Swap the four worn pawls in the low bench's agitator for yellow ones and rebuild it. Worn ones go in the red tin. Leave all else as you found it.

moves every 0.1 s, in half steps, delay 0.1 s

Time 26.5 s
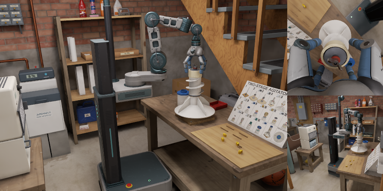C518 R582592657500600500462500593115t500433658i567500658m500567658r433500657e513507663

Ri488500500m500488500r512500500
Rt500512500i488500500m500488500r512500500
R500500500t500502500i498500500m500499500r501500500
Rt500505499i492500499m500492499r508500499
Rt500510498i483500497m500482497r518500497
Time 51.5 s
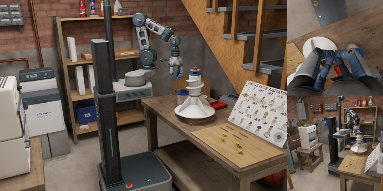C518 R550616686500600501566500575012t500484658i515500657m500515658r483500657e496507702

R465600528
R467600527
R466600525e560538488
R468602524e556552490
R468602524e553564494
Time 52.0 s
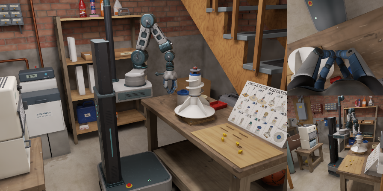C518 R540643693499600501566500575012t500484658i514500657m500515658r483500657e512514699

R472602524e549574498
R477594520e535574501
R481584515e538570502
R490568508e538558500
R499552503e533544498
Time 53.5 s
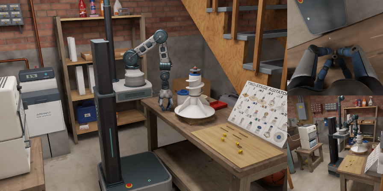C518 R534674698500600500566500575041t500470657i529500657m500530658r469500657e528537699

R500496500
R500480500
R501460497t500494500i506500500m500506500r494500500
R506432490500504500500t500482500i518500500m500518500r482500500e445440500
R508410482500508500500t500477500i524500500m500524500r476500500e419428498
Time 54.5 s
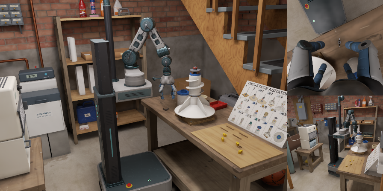C518 R538641690501600501573499568091t500445658i555500657m500555658r445500657e500513699

R524394464499514503500
R529396461501514502500
R531398460501514502500
R534400461501514502500
R536400462500516500500
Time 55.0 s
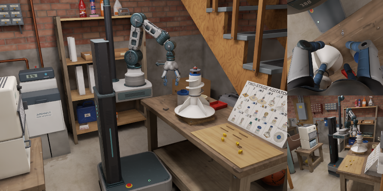C518 R545613681500600500581499558091t500445658i555500657m500555658r444500657e489508702

R542402459500516500500
R545404457501516502500
R551408456501516502500
R560414456500516500500
R569424455500516500500
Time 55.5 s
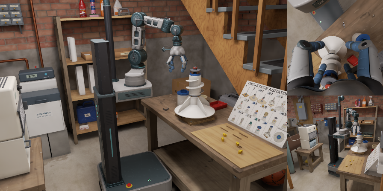C518 R555589671500600500588500547091t500445658i555500657m500555658r444500657e492507702

R579436452501518502500
R587460455501516502500
R587484459500514500500
R569506472499510498500
R545518482499506498500
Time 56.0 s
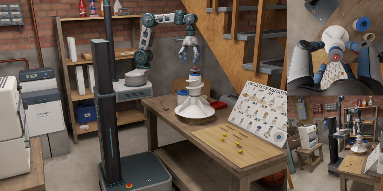C518 R578575659499600500595501532091t500445658i555500657m500555658r444500657e516510692

R521518493
R508514498
hold
hold
hold
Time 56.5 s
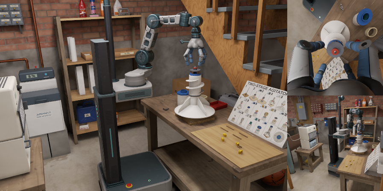C518 R582579658500600500595500531091t500445658i555500657m500555658r444500657e518511691

hold
hold
R500516500
R502532499
R502542499
R502542499e501514497
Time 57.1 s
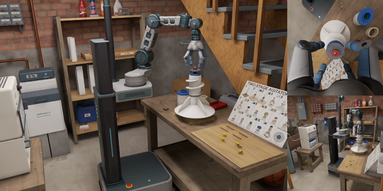C518 R582585657500600500595500531091t500445658i555500657m500555658r444500657e519511691

R500534500e501514497
R498522501t500506500i494500500m500494500r506500500e500504500
R500512500500502500500t500512500i488500500m500488500r512500500
R502506499t500512500i488500500m500488500r512500500
Rt500513500i488500500m500488500r512500500
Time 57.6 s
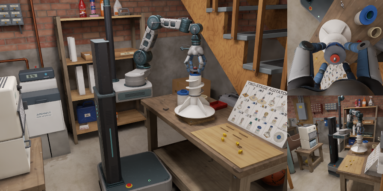C518 R582590658500600500595500530072t500455658i546500657m500546658r454500658e519513690

Rt500506500i489500500m500488500r512500500
Rt500502499i498500499m500498499r502500499
R502496499t500505498i494500498m500494498r504500498
R500482500t500508497i489500496m500490496r509500497
R500464500t500509497i488500496m500489496r510500497
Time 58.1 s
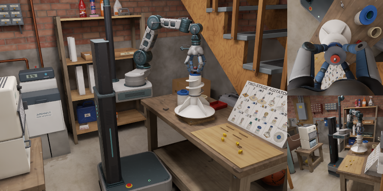C518 R582589657500600500595500530064t500458657i542500657m500541658r459500657e519513691

R500454500i488500497
R500454500i489500497
R502466499
R500480500t500507498m500489497
R500492500
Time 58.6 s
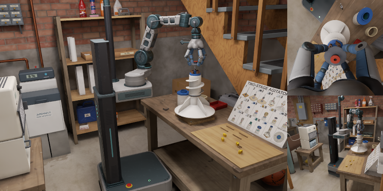C518 R582579657500600500595500530063t500459657i542500657m500541657r459500657e518512691

R500498500
hold
hold
R504490516
R508480536
R510482568
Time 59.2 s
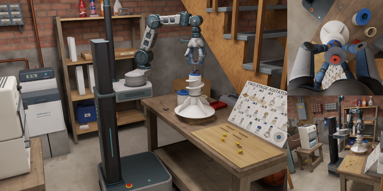C518 R583577661500600500595500530064t500459657i542500657m500541657r459500657e518511692

R509492591
R503516601
R497540599
R491560592
R487572585
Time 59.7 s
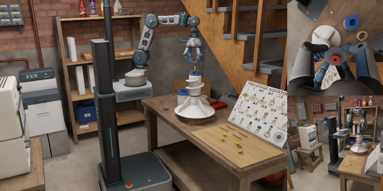C518 R583583686500600500595500530064t500459657i542500657m500541657r459500657e513511700

R486580578
R483584573
R482588567502498499500
R480590563e502522520
R481592561e506522519
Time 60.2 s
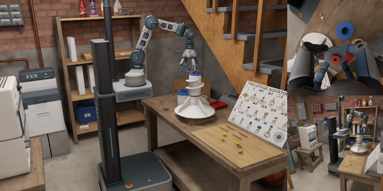C518 R579604704500600500595500530064t500459657i542500657m500541657r459500657e512513705

R480592559e511524521
R481594556e519522522
R479594553e524526523
R481590545i489499497m501489497e526530522
R486582533i489499497m501489497
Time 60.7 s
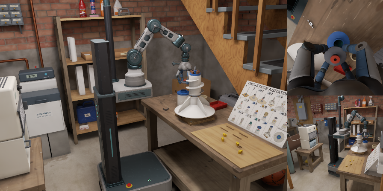C518 R573632720499600500595501530063t500459657i542500657m500541657r459500657e518521712

R492568518i489499497m501489497r509499497
R497552506i489499497m501489497r509499497
R500532500i489499497m501489497
R502516499t500505499i491499498m501492498r507499498
Rt500502500i497500500m500497500r502500500
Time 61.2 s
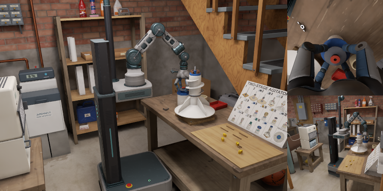C518 R572644723500600500595500531064t500459657i542500657m500542657r459500657e523527714

Rt500499500i501500500m500501500r499500500
Rt500497500i503500500m500503500r497500500
R500498500t500495500i505500500m500505500r495500500
R500486500t500487500i513500500m500513500r487500500
R500474500t500489500i510500500m500511500
R499468498
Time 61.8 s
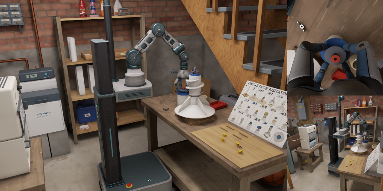C518 R572643723500600500595500531083t500449657i551500657m500551657r450500657e522525714

R499472498
R500480500
R500488500
hold
hold
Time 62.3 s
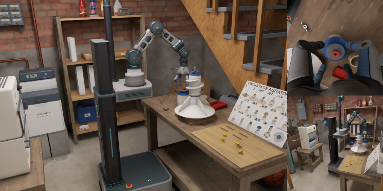C518 R572637723500600500595500531091t500445657i555500657m500555657r445500657e520523714

hold
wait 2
Rt500498501i505500501m500502501r496500501
Rt500488503i519500502m500511503r479500502
Rt500475503i540500497m500525503r461500498
Rt500469500i556500486m500532500r448500489
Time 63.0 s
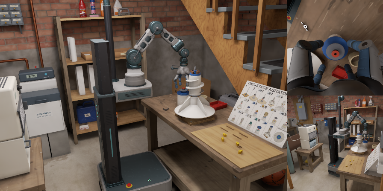C518 R572637723500600500595500531116t500432660i573500659m500567660r426500659e520523714

Ri542500486m500527497r456500484
Rt500486497i525500487r471500485
Rt500494498i514500490r484500488
Ri510500492r491500492
Ri507500494m500501500
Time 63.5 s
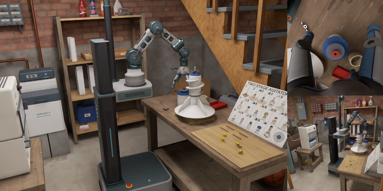C518 R572637723500600500595500531160t500407658i619500642m500593657r379500641e520523714

R503490496
R506472490500498500500
R511448478500494500500
R516424466500492500500
R520410457500490500500
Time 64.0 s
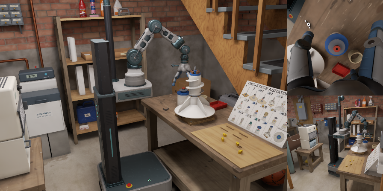C518 R574626719500600500594500534160t500406657i624500638m500594657r376500638e516519711

R523404454500490500500
R522404449498490501500e479484482
R522406445499488503500
R520408441499488503500
R521410434500488500500
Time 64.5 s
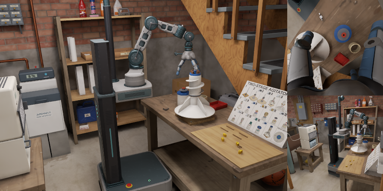C518 R580601705500600500590500544160t500406657i624500638m500594658r376500638e511513706

R520416428500488500500t500512500m500488500
R519422421498488501500
R518430415499488503500t500511500m500489500
R516438409501486502500t500511500m500490500
R512450400500486500500t500512500m500489500
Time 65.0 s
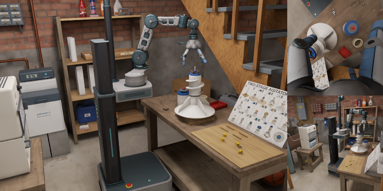C518 R585581683500600501584499554139t500422658i624500638m500580658r376500638e514511699

R508464393498488501500t500511500m500490500
R506480394498490501500t500511500m500490500
R504496398500490500500t500511500m500490500
R501510418500492500500t500511500m500490500
R500522445500494500500t500511500m500490500
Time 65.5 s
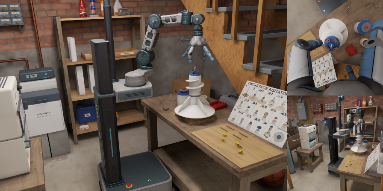C518 R586576658500600501578500562108t500439658i624500638m500566658r376500638e520511691

R499524473t500512500m500489500
R500518491t500512500m500489500
R499510498t500512500m500488500
Rt500513500m500488500
Rt500513499m500487499
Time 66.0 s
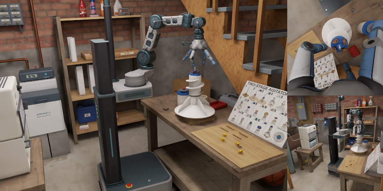C518 R586580653500600501577500564073t500457658i624500638m500549658r376500638e523512688

Rt500513499m500487499
Rt500507500m500487500
Rt500504500m500488500
Rt500501500m500498500
Rt500506499i499500501m500495498r501500501
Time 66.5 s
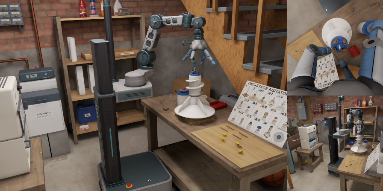C518 R586580653500600500577500563040t500471657i624500638m500531658r376500638e523512688

Rt500503500i500500499m500495500r500500499
Rt500501500i499500500m500495499r501500500
Rt500503498i497500503m500491497r503500503
R500508500500504500500t500499500i501500499m500501500r499500499
R500520500500510500500t500502500i500500501m500498500r500500501e501510502
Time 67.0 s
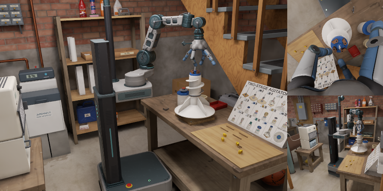C518 R586581653500600500578500563029t500476656i622500640m500524656r378500640e523512688

R499534498500512500500t500504499i496500503m500495498r504500503
R499546498500512500500t500507497i493500506m500490496r507500506
R499544498500508500500t500497501i502500498m500502501r498500498
R497534499t500496502m500506503
R500518500t500505503m500496504
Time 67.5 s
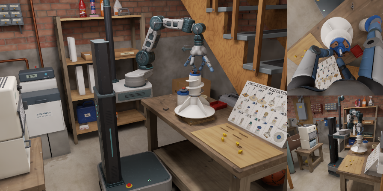C518 R585591653500600501583500556027t500476656i622500640m500523656r378500640e523514687

R500508500t500501500i501500499m500499500r499500499
Rt500503500i501500499m500497500r499500499
Rt500502499m500498499
Rt500506499i498500501m500493498r502500501
Rt500508497i494500505m500489496r506500505
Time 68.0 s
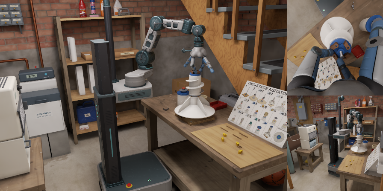C518 R585592653500600500583500556019t500482657i623500639m500519657r377500639e524514687

R500494500t500508497i493500506m500488495r507500506
R500482500i493500505r507500505
R500470500i493500505r507500505
R500460500i493500505r507500505
R500456500i493500505r507500505
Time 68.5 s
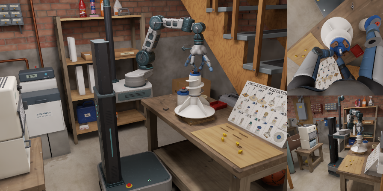C518 R585586653500600500583500556017t500483657i613500647m500518657r387500647e523513688

R500456500i493500505r507500505
R500466500i493500504r507500504
R500478500i493500504r507500504
R500490500i492500504r508500504
R502496499
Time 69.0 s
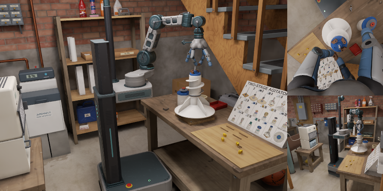C518 R585579653500600500583500556017t500483657i602500653m500518657r398500653e522513688

Ri495500503r505500503
hold
hold
R509496500
R526492497500496500500
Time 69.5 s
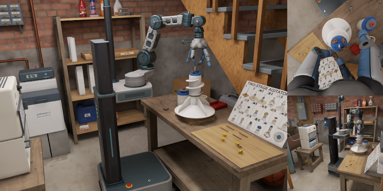C518 R586578653500600500583500556017t500483657i598500656m500518657r402500656e523513688

R548500504500488500500
R569516517500480500500
R576536531500476500500
R573554542500474500500
R565566549499476498500e549534510
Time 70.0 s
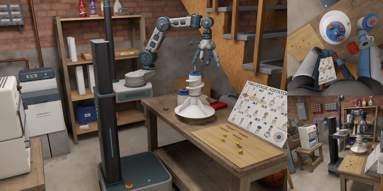C518 R603584658499600500572500570017t500483657i597500656m500518657r403500656e537518685

R558572553499478498500
R552576554501478497500
R549580553501478497500
R548580554501480497500
R544580556499480498500
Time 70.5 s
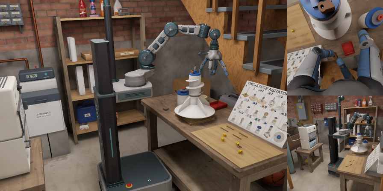C518 R617605673499600500556500583017t500483657i597500656m500518657r403500656e548527688

R541580555499480498500
R539582554501480497500
R537582555501482497500e538552520
R537582555502482499500
R538584557501482497500
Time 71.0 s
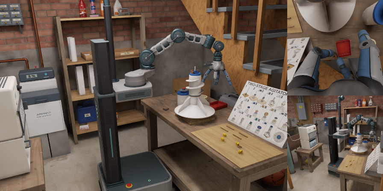C518 R628627688499600500540500591016t500483657i597500656m500518657r403500656e560540694

R537584555501482497500
R535584556499482498500
R535584556499482498500
R530582552502484499500
R528576546502484499500
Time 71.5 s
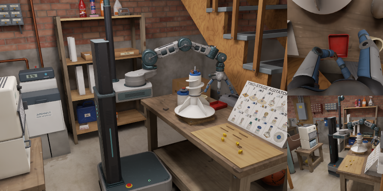C518 R637649702499600500525500597016t500483657i597500656m500518657r403500656e571557699

R520564532501488497500e522556511
R512550518e508542507
R504532507e504526503
R501520502
R500510500
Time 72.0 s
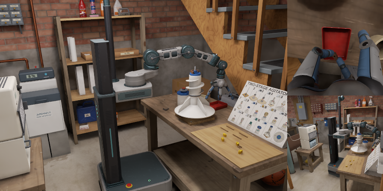C518 R640661707500600500520500598016t500483657i597500656m500518657r403500656e574566700

hold
hold
hold
hold
R501514502500502500500
R500530504500504500500
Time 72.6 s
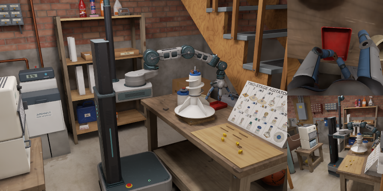C518 R640663707500600500520500598016t500483657i597500656m500518657r403500656e575568700

R500544504
R499546503503502501500
R498536501
R500522500t500505497m500491496
Rt500502499m500497499
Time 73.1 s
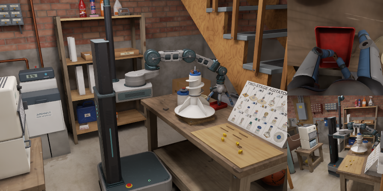C518 R640672708499600501522499598017t500483657i597500656m500518657r403500656e576574699

Rt500499500m500501500
Rt500497500m500503500
Rt500495500m500505500
Rt500492500i513500493m500508500r487500493
Ri518500489m500506500r482500489
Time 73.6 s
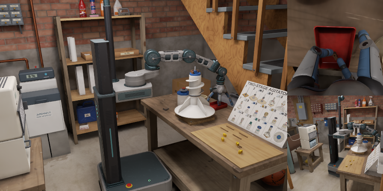C518 R640673708500600501522499598028t500477657i600500655m500524657r400500655e576574699

Ri518500488m500503500r482500488
R500490500i513500490r487500490
R500472500i510500492r490500492
R495446498500498500500
R487420493500494500500i505500496r495500496e476438506
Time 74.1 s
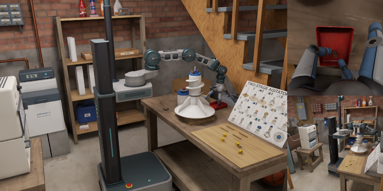C518 R639667708500600501521499598035t500473657i621500640m500527657r379500640e575569700

R474404487498490501500t500501500i502500498m500497499r498500498e464426508
R463400482498484501500t500504498i497500503m500492497r503500503
R454402477498480501500t500501500i501500500m500498500r499500500
R452402474498478501500t500503499i498500502m500495498r502500502
R449402473499478503500t500497501i502500498m500503501r498500498
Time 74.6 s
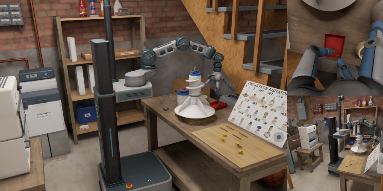C518 R630641703501600501507499600028t500475656i623500639m500522656r377500639e563547701

R450404470499478503500t500499501m500504501
R450404470499478503500m500504502
R449404469499478503500
R450406466498478501500e438448495
R449408464498478501500
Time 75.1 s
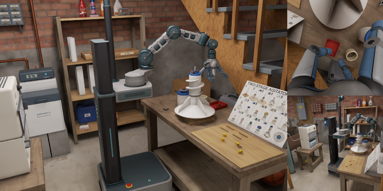C518 R616615695501600500486500599033t500474657i624500638m500526657r376500638e547529699

R447408461499476503500
R447410458499476503500
R446414452499476503500
R445416450499476503500
R445422441499476503500
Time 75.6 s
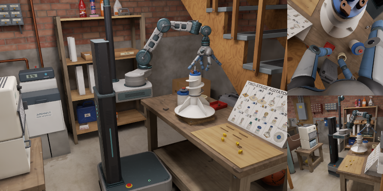C518 R602591683501600500465500594033t500474657i624500638m500526658r376500638e531517696

R446428434499476503500
R446440427501476502500
R451456422501478502500
R462480430499482503500
R476502452498488501500
